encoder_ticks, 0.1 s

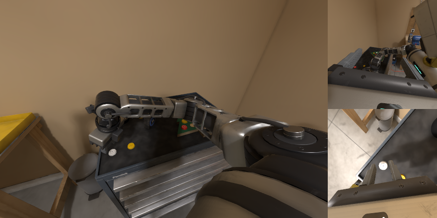R joints 65 34 -65 112 -118 93 38, 451 -83 45, 27 16 -95, 51 -86 0, 37. L joints 82 38 -21 99 -50 79 -30, 352 99 470, -9 -98 -18, -96 13 -25, 110. Torso joints 470. Base. Head -42 34. Camera 106 -59 402, 61 -55 -56, -67 -74 0
2787,2431,1314,3321,710,3106,2482,37,2979,2484,1806,3178,1480,2944,1710,110,470,0,0,2048,1568,2439

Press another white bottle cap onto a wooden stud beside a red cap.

2777,2435,1310,3322,700,3092,2476,37,2978,2484,1807,3178,1480,2944,1710,110,470,0,0,2048,1568,2439
